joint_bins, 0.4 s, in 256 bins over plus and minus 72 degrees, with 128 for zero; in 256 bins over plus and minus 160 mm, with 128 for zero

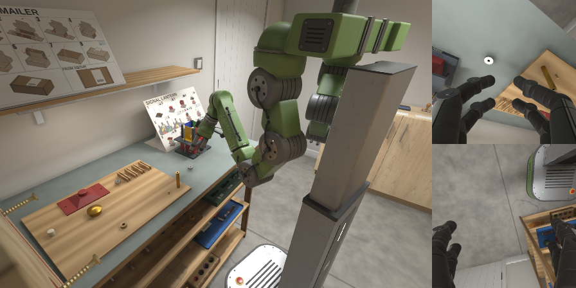R joints 72 -50 79 86 115 153 -47, 159 -470 87, 0 1 -100, 0 100 1, 126, tips 18 -74 147, 18 74 147, -18 74 147, -18 -74 147. L joints -9 -24 43 115 90 158 62, 412 217 142, 30 29 -91, -69 72 0, 25, tips 18 20 146, 18 -20 146, -18 -20 146, -18 20 146. Torso joints 758. Base. Camera -290 716 635, 66 -58 -48, -65 -76 3

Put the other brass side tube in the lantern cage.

132 132 128 123 130 127 125 255 128 128 128 128 128 128 128 128 128 128 128 128 123 124 132 127 122 131 129 50 128 128 128 128 128 128 128 128 128 128 128 128 128 158 181 128
